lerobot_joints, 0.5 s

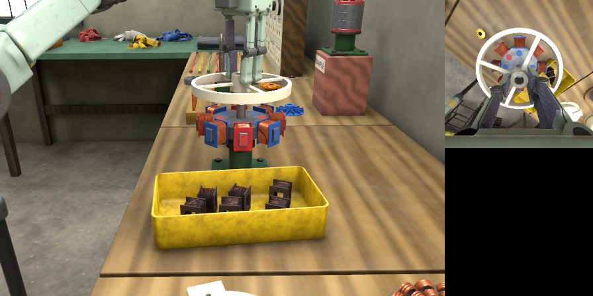R joints -72 116 71 99 61 103 -88, 658 122 198, 0 0 -100, 80 -60 0, 31. Torso joints 562. Base. Camera 708 -534 328, -12 92 -38, 99 12 -1
{"j1.pos": -72.1, "j2.pos": 115.6, "j3.pos": 70.8, "j4.pos": 99.0, "j5.pos": 60.9, "j6.pos": 103.2, "j7.pos": -87.8, "grip.pos": 26, "t1.pos": 561.7, "forward.pos": 0.0, "left.pos": 0.0, "turn_left.pos": 0.0}

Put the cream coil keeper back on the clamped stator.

{"j1.pos": -72.9, "j2.pos": 113.4, "j3.pos": 73.1, "j4.pos": 102.6, "j5.pos": 63.1, "j6.pos": 100.2, "j7.pos": -88.8, "grip.pos": 18, "t1.pos": 561.7, "forward.pos": 0.0, "left.pos": 0.0, "turn_left.pos": 0.0}
